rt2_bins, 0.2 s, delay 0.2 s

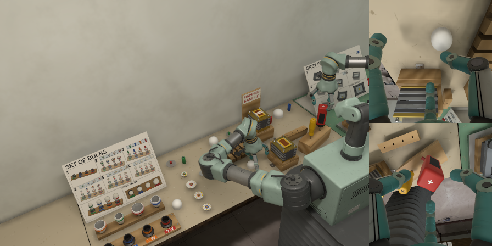R 474 -344 245, 0 0 -100, -73 -68 0, 71, tips 0 -44 146, 38 22 146, -38 22 146. L 483 53 67, 0 -21 -98, 87 48 -11, 97, tips 0 27 146, 71 -41 147, -52 -31 149. Base. Camera -520 794 1344, 72 -28 -63, -44 -89 -12

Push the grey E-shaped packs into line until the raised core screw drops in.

0 128 128 128 128 128 128 126 128 128 128 128 128 128 128 128 128 128 128 128 128 128 128 62 128 128 128 128 128 128 124 126 128 128 128 128
